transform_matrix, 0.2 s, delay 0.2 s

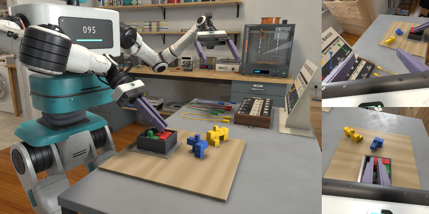R 411 46 77, 73 18 -66, 24 -97 1, 11. L 400 447 253, 63 -54 -56, -68 -73 -6, 128. Base. Camera 855 -522 336, -60 76 -27, 78 62 1
right matrix: 0.637 0.240 0.733 0.411 0.163 -0.971 0.177 0.046 0.754 0.006 -0.657 0.077; gripper: 0.011
left matrix: 0.377 -0.680 0.629 0.400 -0.413 -0.731 -0.543 0.447 0.829 -0.056 -0.557 0.253; gripper: 0.128
base: 0.000 0.000 0.000

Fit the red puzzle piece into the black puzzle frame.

right matrix: 0.636 0.245 0.732 0.412 0.165 -0.970 0.181 0.046 0.754 0.005 -0.657 0.073; gripper: 0.000
left matrix: 0.377 -0.680 0.629 0.400 -0.413 -0.731 -0.543 0.447 0.829 -0.056 -0.556 0.254
